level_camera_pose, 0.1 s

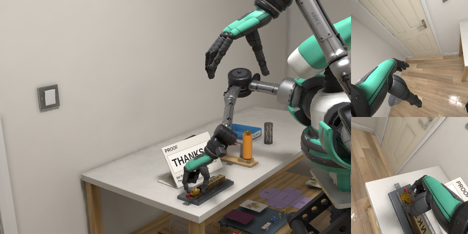R 45 617 1348, -1 100 0, -100 -1 8, 21, tips 15 22 124, 15 72 125, 6 44 74, -10 40 66, -21 39 59. L 132 141 914, -1 100 0, 100 1 -4, 96, tips 15 12 123, 21 -106 124, 4 -106 125, -13 -107 122, -28 -104 102. Base. Camera 652, -1 25 97, 100 4 0
R511654587499600500400499508021t500500500i500500500m500500500r500500500l500500500 L533535479499600500600501496096t500500500i500500500m500500500r500500500l500500500 B500500500

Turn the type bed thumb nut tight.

R511654587499600500400499509016t500506500i500496500
